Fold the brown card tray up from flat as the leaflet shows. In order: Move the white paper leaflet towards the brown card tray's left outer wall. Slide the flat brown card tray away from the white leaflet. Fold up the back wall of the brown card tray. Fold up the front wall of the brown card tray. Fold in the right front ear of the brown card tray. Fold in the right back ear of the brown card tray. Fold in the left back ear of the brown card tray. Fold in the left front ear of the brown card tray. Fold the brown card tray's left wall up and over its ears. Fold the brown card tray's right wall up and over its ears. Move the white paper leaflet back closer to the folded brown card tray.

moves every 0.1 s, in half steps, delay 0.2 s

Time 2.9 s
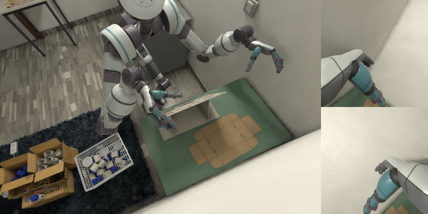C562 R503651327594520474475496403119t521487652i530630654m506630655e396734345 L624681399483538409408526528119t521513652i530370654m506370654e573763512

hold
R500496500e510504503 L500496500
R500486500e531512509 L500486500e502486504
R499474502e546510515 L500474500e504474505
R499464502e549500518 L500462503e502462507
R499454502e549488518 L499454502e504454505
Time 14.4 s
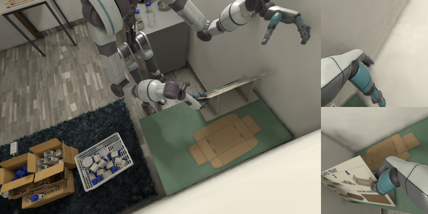C562 R552725382571544555532549419000t522547653i529567655m506567654e409738419 L624633399483537409408526528119t521513652i530370654m506370654e569711517

R474484485t500498500i500502500m500502500
R453472472t500494500i500507500m500506500
R443470462t500491500i500511499m500509499
R443474459498498499500t500489500i500512500m500511500
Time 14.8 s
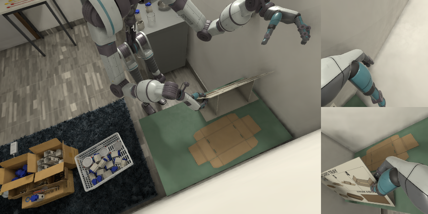C562 R549723380571544555532549419003t522546653i529569655m506569655e407737418 L624633399483537409408526528119t521513652i530370654m506370654e569711517

R454484458488492499500t500489500i501511500m500511500
R466496459477486497500t500489500i501510500m500511500
R476502456471482495500t500491500i500508500m500509500
R482506454469480494500i500505500
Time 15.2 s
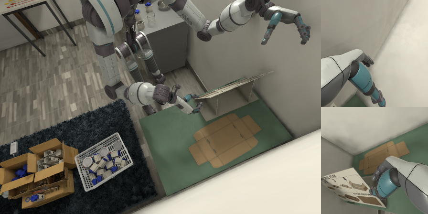C562 R538718372571545554534545418028t521534653i529583654m506581654e398735412 L624633399483537409408526528119t521513652i530370654m506370654e568711517

R488506450468480496500
R492508448468482496500
R497510448469482494500
R504514448469482494500
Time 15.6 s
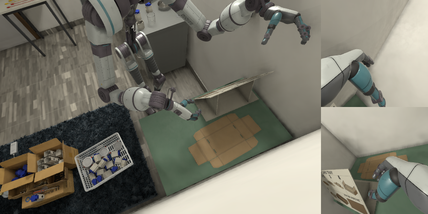C562 R533719362564556553548525416044t521526653i530590654m506590654e391730403 L624633399483537409408526528119t521513652i530370654m506370654e569711517

R509514449469482494500
R512514448469482494500
R514516452468482496500
R518514453466482495500
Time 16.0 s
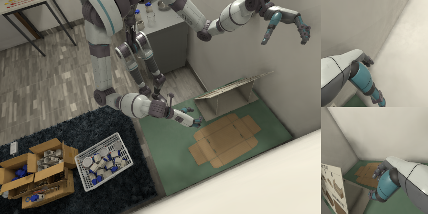C562 R533722351559565547560504420045t521525653i530591654m506590654e388724394 L624633399483537409408526528119t521513652i530370654m506370654e569711517

R523516460469482494500
R523518463469482494500
R527518468469482494500
R529518469469482494500
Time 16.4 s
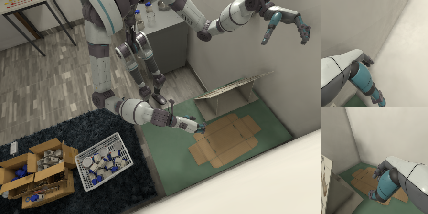C562 R537726341555574539571484431045t521525653i530591654m506590654e389720386 L624633399483537409408526528119t521513652i530370654m506370654e569711517

R531522469468482496500
R533526470466482495500
R536530469468482493500
R536532469469482494500
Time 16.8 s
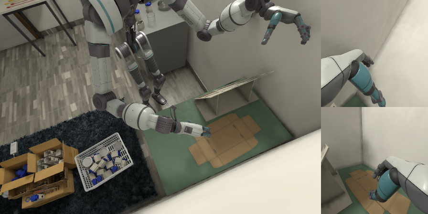C562 R543731333553580529579467448045t521525653i530591654m506590654e394716380 L624633399483537409408526528119t521513652i530370654m506370654e569711517

R537534468468482496500
R539536469468482496500
R542538472468482496500
R546540472468482496500
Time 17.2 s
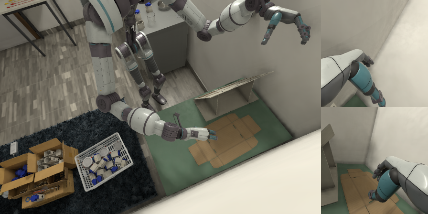C562 R551737326553583517583454469045t521525653i530591654m506590654e402714377 L624633399483537409408526528119t521513652i530370654m506370654e569711517

R549540472468480496500
R547540475468482496500
R529526485480490497500
R511510496
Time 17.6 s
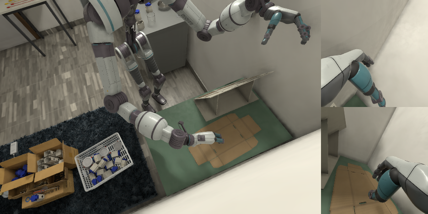C562 R560746319554584505584447493045t521525653i530591654m506590654e415714376 L624633399483537409408526528119t521513652i530370654m506370654e569711517

hold
hold
hold
hold
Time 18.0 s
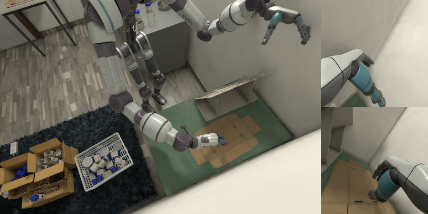C562 R564749317555584501584445501045t521525653i530591654m506590654e421714377 L624633399483537409408526528119t521513652i530370654m506370654e569711517

Rt506502501i500505501m500501500
Rt536519498i501525500m500517504
Rt560545483i505560487m500548502
Rt557567461i507570472m500570490
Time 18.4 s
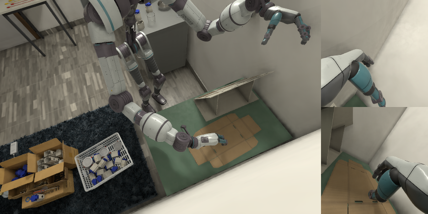C562 R564750317555584500584445501045t523526653i530592655m506591654e421714377 L624633399483537409408526528119t521513652i530370654m506370654e569711517

Rt523576447i506551471m501571473
Rt492560454i503524481m501543477
Rt482535473i501511490
Rt489511493i499501500m500502498
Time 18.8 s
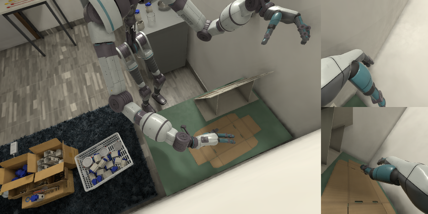C562 R564749317555584500584445501051t593593617i536665632m506664647e421714377 L624633399483537409408526528119t521513652i530370654m506370654e569711517

Rt497493506i492473522m499472516
Rt494474516i487433535m499415517
Rt482458515i491404526m501384475
Rt466448504i497416507m503413447
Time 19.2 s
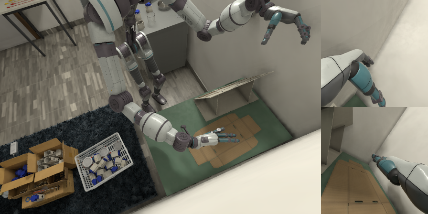C562 R564750317555584500584445501026t576624595i534667631m506674640e421714377 L624633399483537409408526528119t521513652i530370654m506370654e569711517

Rt463454492i502451496m502462446
Rt474470492i501483496
Rt487487495i500496499
Rt492498494i500497499m500500497
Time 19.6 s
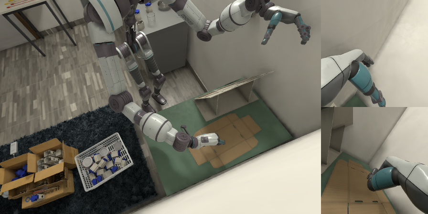C562 R564750317555584500584445501000t544569606i525564655m508556602e421714377 L624633399483537409408526528119t521513652i530370654m506370654e569711517

R500514500t497500497
R500540500t498500498
R500556500t499500498i500499500
R501550498
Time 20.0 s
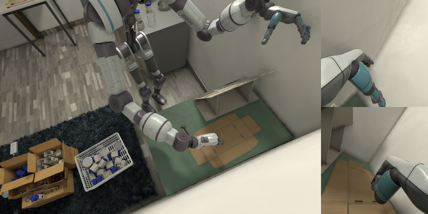C562 R564750317555584500584445501000t531555602i526561654m508555593e421714377 L624633399483537409408526528119t521513652i530370654m506370654e569711517

R501532498
R500514500
hold
hold
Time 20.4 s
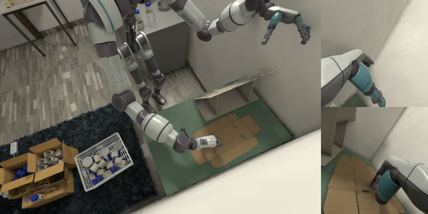C562 R564760317555584501584445501000t530554600i526560654m508555593e425716380 L624633399483537409408526528119t521513652i530370654m506370654e569711517

hold
R500504500
R500510500i500499500
R500514500
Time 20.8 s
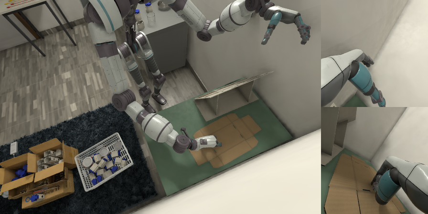C562 R564761317555584500584445501000t530554600i526560654m508555593e425716380 L624633399483537409408526528119t521513652i530370654m506370654e569711517

R500516500
R497520498
R489522494
R475522486
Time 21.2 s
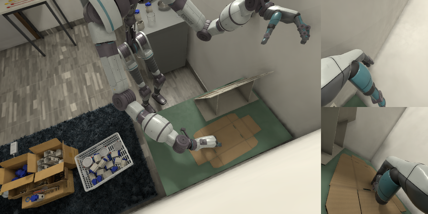C562 R564761317555583500583445501000t530554600i525562654m508555593e425716381 L624633399483537409408526528119t521513652i530370654m506370654e568711517

R458522476i501496499
R437522464i502490497
R419520458i502486496
R409522458i502484495
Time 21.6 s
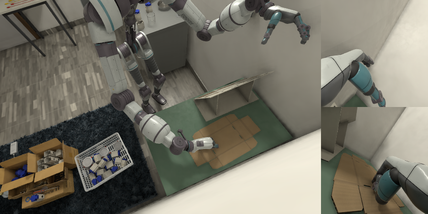C562 R558762314556583501583444501000t530555600i525570656m508555593e422717381 L624633399483537409408526528119t521513652i530370654m506370654e568711518

R407522457i502482494
R407524460i503481494
R409524458i503479493
R406526458i504478493
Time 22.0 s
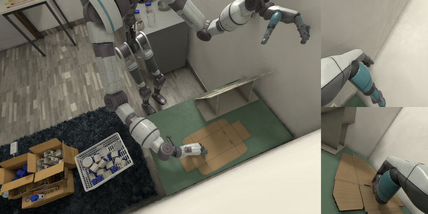C562 R540762306556583500583444501000t530555600i524570656m508555593e412717380 L624633399483537409408526528119t521513652i530370654m506370654e568711518

R403526456i504477492
R402526458i504476492
R403526459i504476491
R405526460i505475491
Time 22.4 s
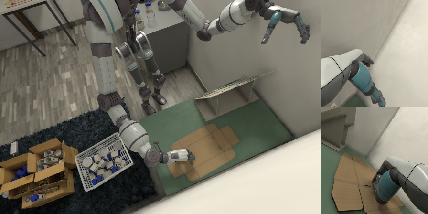C562 R521762298556583500583444501000t530555600i525569656m508555593e401716379 L624633399483537409408526528119t521513652i530370654m506370654e568711518

R408528465i502475490
R412528471i501477491
R417528474i505476490
R420528477i504475490
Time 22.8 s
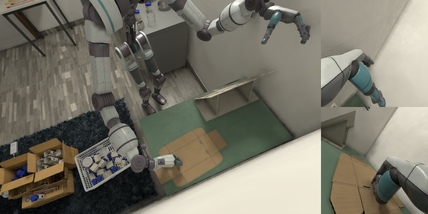C562 R502761291556583500583444501000t530555600i525564655m508555593e392714378 L624633400483537409408526528119t521513652i530370654m506370654e568711518

R426528479i505475489
R428528483
R430528487
R446528492i505478490
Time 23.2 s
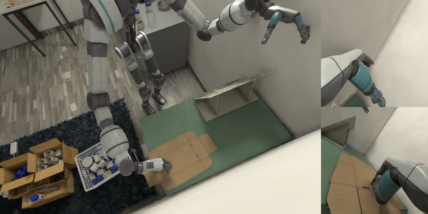C562 R487761286556583500583444501000t530554600i526560654m508555593e385712377 L624633400483537409408526528119t521513652i530370654m506370654e568711518

R471528495
hold
hold
R494528501
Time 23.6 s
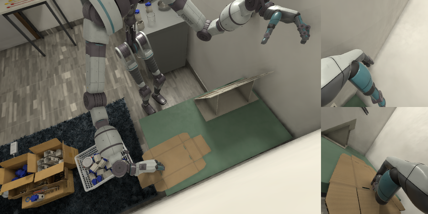C562 R479761285556583500583444501000t530554600i526559654m508555593e380711378 L624633399483537409408526528119t521513652i530370654m506370654e568711517

R489528512
R482526524500502503500
R477526540
R473526555i504480491
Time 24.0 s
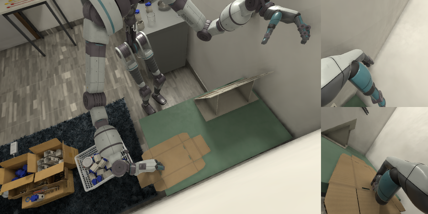C562 R478761286556583500583444501000t530554600i526558653m508555593e379711378 L624633399483537409408526528119t521513652i530370654m506370654e568711517

R468526569i504481491
R464526581
R459528594
R455528602i503483492
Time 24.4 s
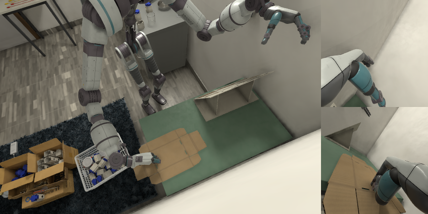C562 R472760296555583499583445500000t530553600i526557653m508555593e369713387 L624633399483537409408526528119t521513652i530370654m506370654e568711517

R452528606i503484492
R451526611i503484493
R451526611i503484493
R453526608
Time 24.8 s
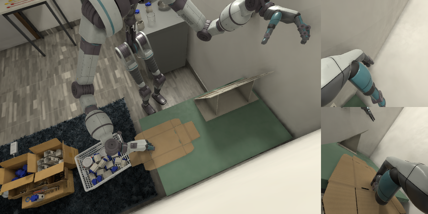C562 R463760316555583498583445500000t530554600i526557653m508555593e353715402 L624633399483537409408526528119t521513652i530370654m506370654e569711517

R455524602i503484493
R457524596i503485493
R463524585
R469524574i503486494
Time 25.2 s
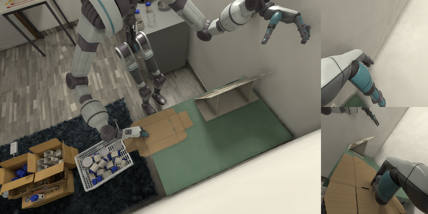C562 R453761337555583498583445500000t530553600i526558653m508555593e339714421 L624633399483537409408526528119t521513652i530370654m506370654e569711517

R473524562
R478522551t500502499
R487522533
hold
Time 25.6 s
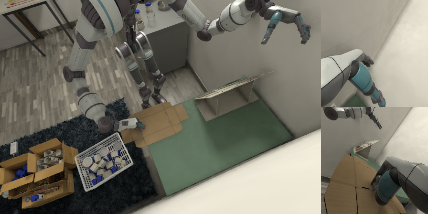C562 R447761350555583499583445500000t530553600i526558653m508555593e331712434 L624633399483537409408526528119t521513652i530370654m506370654e569711517

hold
Ri502487494
R500500500500502500500
R499492504502506501500
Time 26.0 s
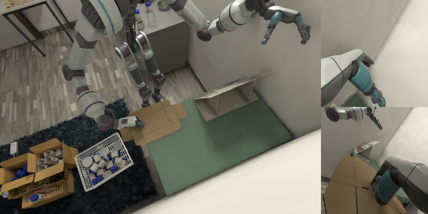C562 R446761353555583499583445501000t530553600i526558653m508555593e330711437 L624633399483537409408526528119t521513652i530370654m506370654e569711517

R498484509502510501500
R498470509499510502500t501502499i494493496
R499456504i493500500
R501450498500498500500i495503501
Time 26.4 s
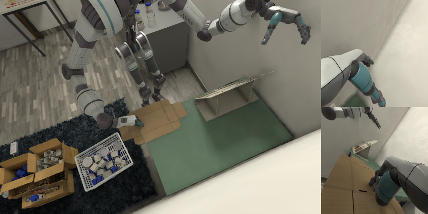C562 R446758353555584497584445496000t529551601i534553651m508555593e328710439 L624633399483537409408526528119t521513652i530370654m506370654e569711517

R502446494501494498500t500502499i498507503
R503442490500492500500t500502499i499505502e482474464
R504444488502492501500t500502499e483474459
R503464492e492484474
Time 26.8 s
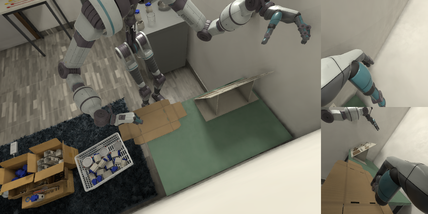C562 R446746353555584497584445497000t530553601i526558653m508555593e325706438 L624633399483537409408527528119t521513652i530370654m506370654e569711517

R501488498e498496493
Re502502501
hold
Ri500501500
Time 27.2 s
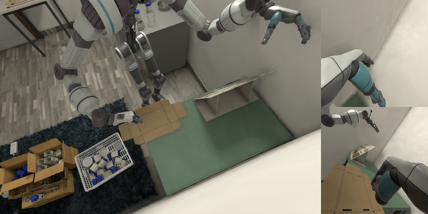C562 R447740351554584499584446499000t530554600i526560654m508555593e322702432 L624633399483537409408526528119t521513652i530370654m506370654e569710517

Rt500501509i499510503m500500505
R500502500t497491534i499530506m499501525
Rt494463551i501553503m498527550
Rt493435540i503550499m498566553
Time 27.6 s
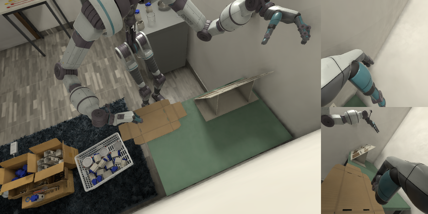C562 R447740351554584499584446499000t530555606i525567656m508554596e322703432 L624633399483537409408526528119t521513652i530370654m506370654e569711517

Rt495443517i505534496m499563533
Rt498469501i504520496m500541509
Rt499489498m500520500
hold
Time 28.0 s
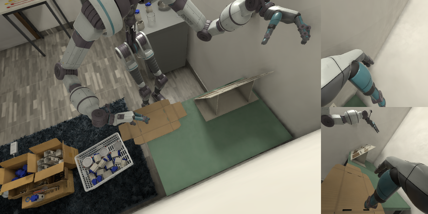C562 R447740351554584499584446499106t522492653i529622656m506616655e323703432 L624633399483537409408526528119t521513652i530370654m506370654e569711517

hold
B500500499
B496496493
B490489481
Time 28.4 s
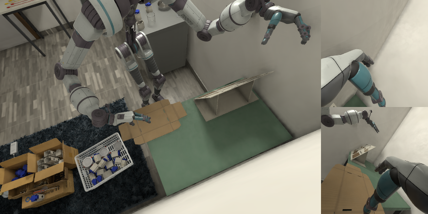C562 R447740351554584499584446499119t521487652i530628654m506630655e323703432 L624633399483537409408526528119t521513652i530370654m506370654e569711517

B482482467
B475476454
B470472446
B468469441
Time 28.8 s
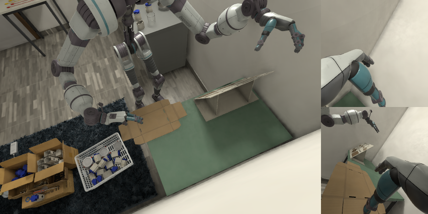C562 R430740352554584496584446493119t521487652i530628654m506630655e314703439 L610634387477537410410526534119t521513652i530370654m506370654e564711511

B467469440
B468470442
B472473447
B477478456
